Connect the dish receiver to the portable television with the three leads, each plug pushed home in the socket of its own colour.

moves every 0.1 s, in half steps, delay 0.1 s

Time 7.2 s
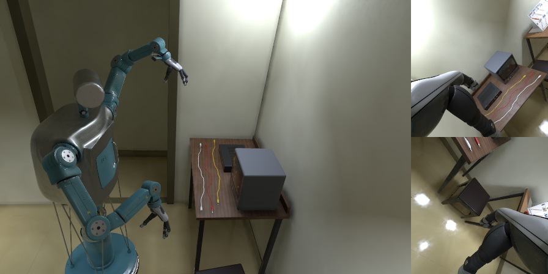C531 R457762466461586467592537489096t515488623i521606624m504606625e408715427 L469629622500600500400500508096t515512623i521394624m504394625e386617645

R434540453487512481500e418522472
R436530458487510481500e424516474
R439522464489508482500e431508478
R443514470490506484500e437504480
R451506473491506485500e442500483
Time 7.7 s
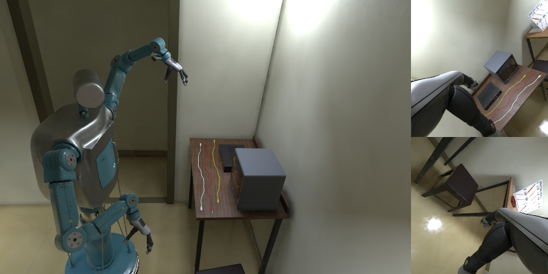C531 R440773453473588460595518475096t515488623i521606624m504606625e387721419 L469629622500600500400500508096t515512623i521394624m504394625e386617645

R455502478493504486500e448496483
R462500483494502489500e456494487
R467498485496502489500e464494488
R474498490497502492500e469496491
R479498493498500495500
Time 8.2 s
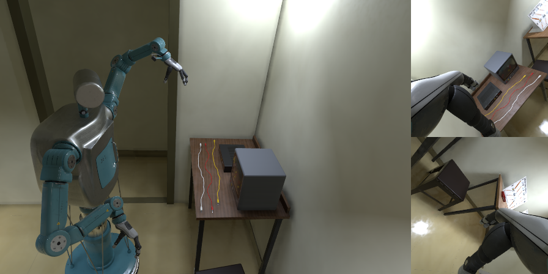C531 R430773448482588456596506471096t515488623i521606624m504606625e373720415 L469629622500600500400500508096t515512623i521394624m504394625e386617645

R485496495498500495500
R491498496
hold
R498500499
hold
hold
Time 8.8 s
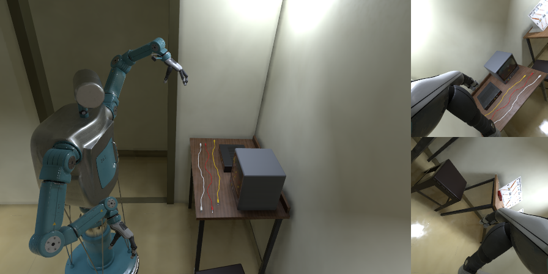C531 R426773446486588455596501471096t515488623i521606624m504606625e370719414 L469629622500600500400500508096t515512623i521394624m504394625e386617645

hold
L500502500
L500510500
L501522498497504501500
L502534496495506502500
L503546499492508503500
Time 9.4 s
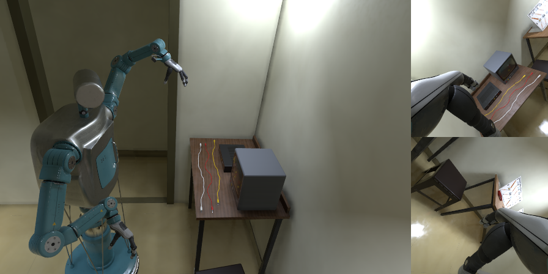C531 R425773446486588455596501471096t515488623i521606624m504606625e370719414 L469631621500600499400500509096t515512623i521394624m504394625e386619646

L504558502492510503500e508548530
L505568509492510503500e510562535
L508578517492510503500
L512588527493512501500
L514600537495512498500
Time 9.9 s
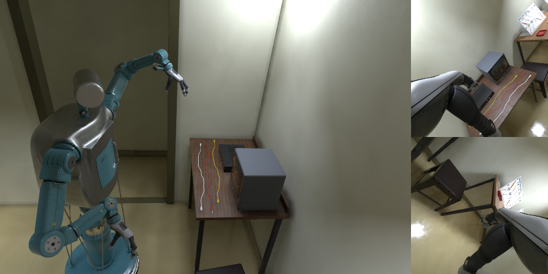C531 R426772446486588455596501471096t515488623i521606624m504606625e370718414 L470647623497600493402498517096t515512623i521394624m504394625e388632654

L519610541495514496500
L521622536497516497500
L523632521499518497500
L524640504499522497500e517614501
L524644485500524496500e519618491
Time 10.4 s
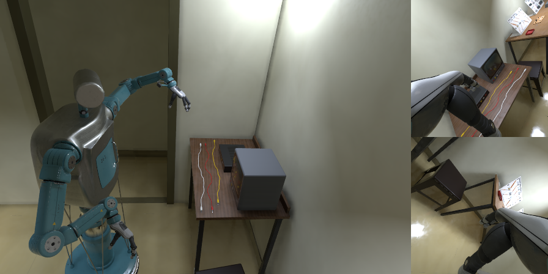C531 R425772447486588455596501471096t515488623i521606624m504606625e370718414 L474674631498599489404501529096t515512623i521394624m504394625e390660661

L525642463501528494500e522622479
L524638441501530492500e524620467
L524630418500532489500e526616457
L521618400499534487500e526610446
L520602388500536485500e528602438
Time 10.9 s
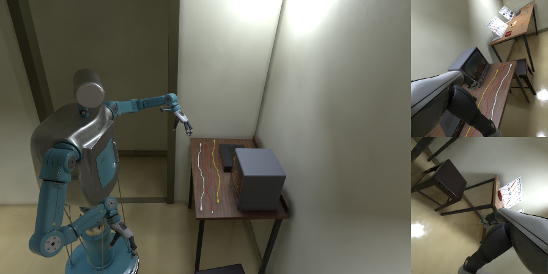C531 R425772446486588455596501471096t515488623i521606624m504606625e370718414 L482715619501599489416507555096t515512623i521394624m504394625e396691654

L516586378501536483500e529592432
L514570371500534480500e526582428
L511554369498532479500e525570426
L507536372498530479500e522558427
L504524379498528479500e520548430
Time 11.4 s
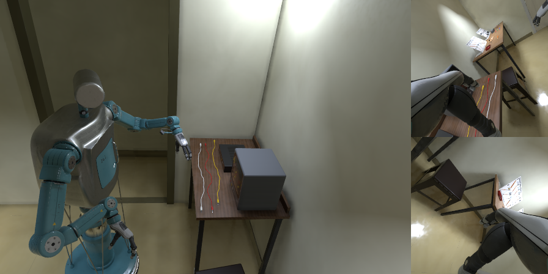C531 R426772446486588455596501471096t515488623i521606624m504606625e370719414 L486736587513598487440519578096t515512623i521394624m504394625e403715636

R500500500 L502514389498526479500e518540436
L500506402497522481500e515532443
L498500418498518484500e511524450
L496496435499514488500e509518460
L496496454500510491500e506512472
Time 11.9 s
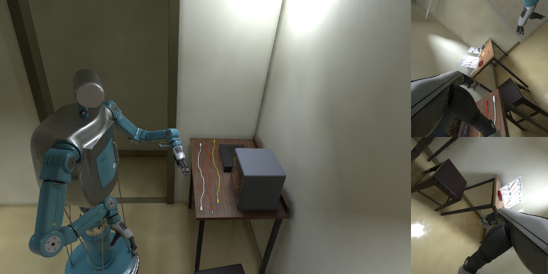C531 R426772446486588455596501471096t515488623i521606624m504606625e370718414 L487740558526595481463528588096t515512623i521394624m504394625e408725620

L498498475498506495500
L500500489
hold
hold
hold
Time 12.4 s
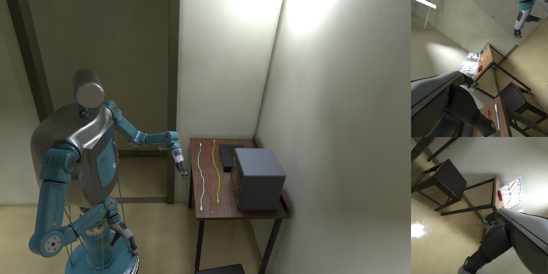C531 R426772446486588455596501471096t515488623i521606624m504606625e370719414 L486739552529593479468530590096t515512623i521394624m504394625e409726615

B502501501
B507505505
B516510510
B525516516
L504502502500500500500 B534521522
B541526526
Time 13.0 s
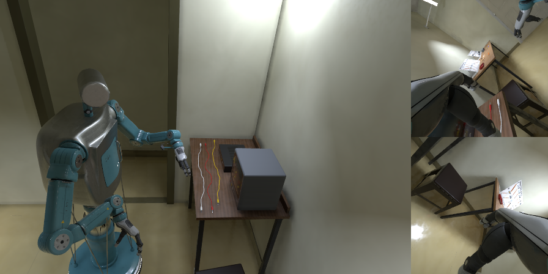C531 R432772450487588455596501473096t515488623i521606624m504606625e379718418 L490739557530593480466530589096t515512623i521394624m504394625e413726620

B546530530
B550533533
B553535535
B555536536
B556537536
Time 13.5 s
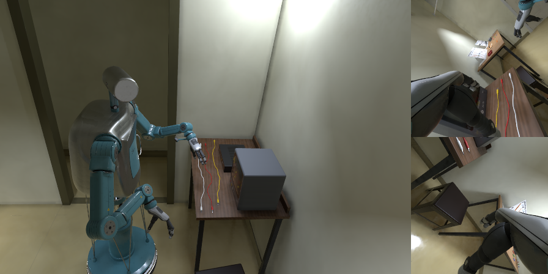C531 R469772476492588453599501485096t515488623i521606624m504606625e418719436 L514739589532593483456530584096t515512623i521394624m504394625e428726641

B555536536
B552534534
B547531531
B542528528
B536523524
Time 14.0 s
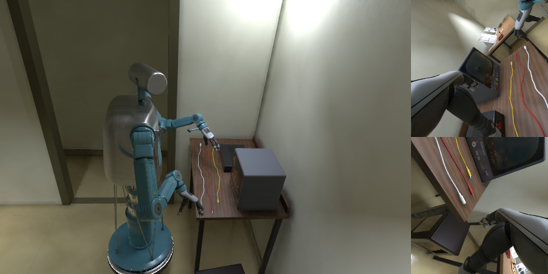C531 R502772506498588453600501497096t515488623i521606624m504606625e460719462 L533739623534593487446530578096t515512623i521394624m504394625e442726667

B529518519
B521513513
B512507507
hold
hold
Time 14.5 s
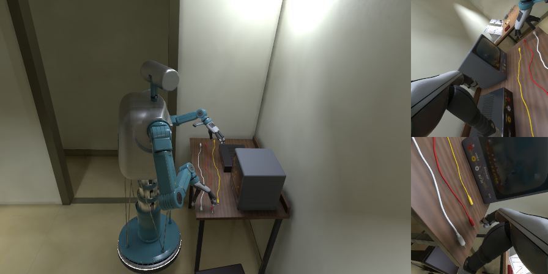C531 R520772526501588453600501504096t515488623i521606624m504606625e479719477 L543739646534593490440530574096t515512623i521394624m504394625e448726680

B500500500
Li499500500m500504500
Li498500500m500524497
Li496500500m501550480
Li495500500m502554456
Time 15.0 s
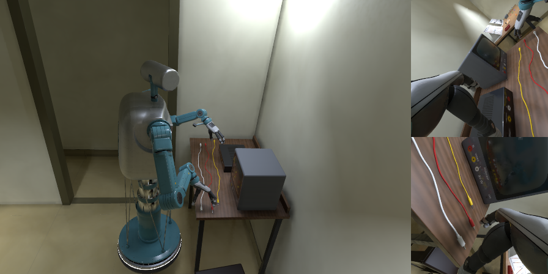C531 R520772526501588453600501505096t515488623i521606624m504606625e479719477 L542739646535593490440530574096t515512623i521394624m504397625e448726680

Lm501533457
Lm501512475
Lm501503492
Lm500501495
Lm500500496
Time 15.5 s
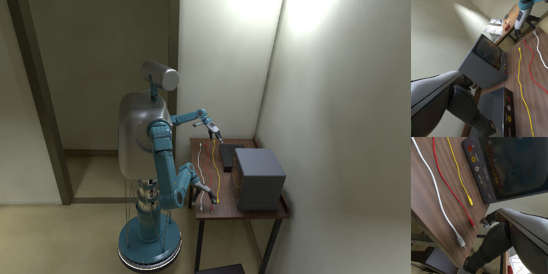C531 R520772526501588453600501505096t515488623i521606624m504606625e479719477 L542739646535593490440530574071t515512623i515396624m506456579e448726680

Ri499500500m500496500
Ri497500500m500476497
Ri496500500m501450480
Ri495500500m502446456
Rm501467457
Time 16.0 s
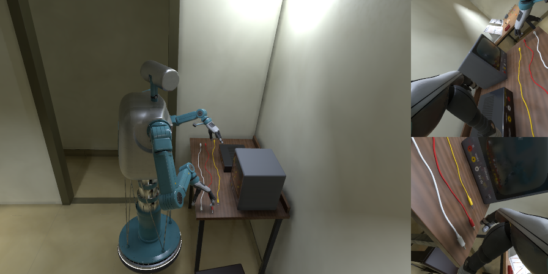C531 R520772526501588453600501505095t515488623i519606624m504589624e479719477 L542739646535593490440530574071t515512623i515396624m506456575e448726680

Rm501488475
Rm501497492
Rm501499495
Rm500500496
hold
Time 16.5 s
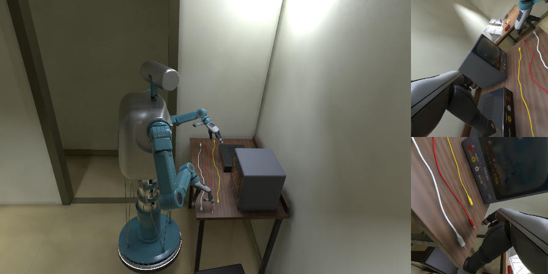C531 R520772526501588453600501505072t515488623i515605624m506544578e479719477 L542739646535593490440530574071t515512623i515396624m506456575e448726680

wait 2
E499501
E486509
E458527
E425548
E401565
